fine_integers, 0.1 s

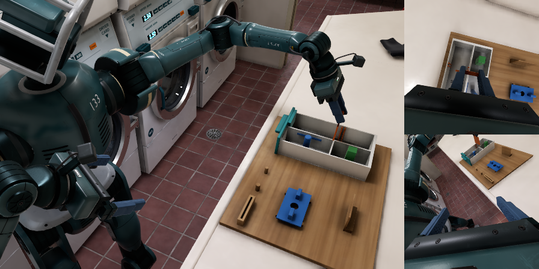R 345 -62 1306, 5 81 -59, 97 -18 -16, 110. L 542 539 1203, 51 12 -85, 23 -97 0, 29. Base. Camera 750 -328 1823, -47 59 -65, 78 63 1
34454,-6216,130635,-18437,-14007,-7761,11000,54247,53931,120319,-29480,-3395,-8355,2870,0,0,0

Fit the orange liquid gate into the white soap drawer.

34448,-6224,130586,-18437,-14009,-7759,11000,54805,56758,120034,-29428,-3390,-8370,0,-9,-19,-1
